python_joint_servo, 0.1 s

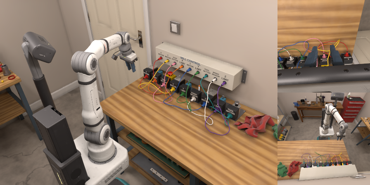R joints -21 0 103 -4 68 23, 476 142 285, 17 -1 -99, 3 100 0, 30. Torso joints 382. Base. Camera -434 -910 1110, 54 60 -59, 69 -71 -9
arm.servo_j([-0.362, -0.004, 1.805, -0.070, 1.186, 0.408])
arm.gripper.move(0.030)
torso.move(0.382)
base.move(0.000, 0.000, 0.000)

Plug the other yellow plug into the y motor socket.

finish()
